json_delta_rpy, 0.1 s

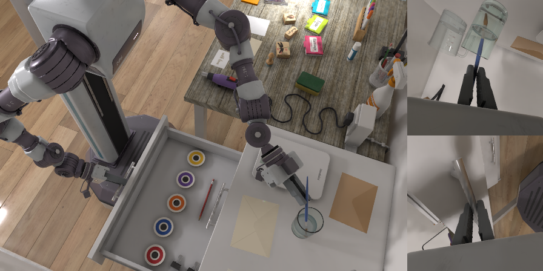R 153 -251 25, 83 21 -51, -52 0 -85, 11. L 756 -223 373, 81 -52 -28, 47 85 -21, 9. Camera 598 -596 1268, -17 46 -87, 93 37 1

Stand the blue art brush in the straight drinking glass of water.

{"right": {"grip": 0.00}, "left": {"grip": 0.43}}
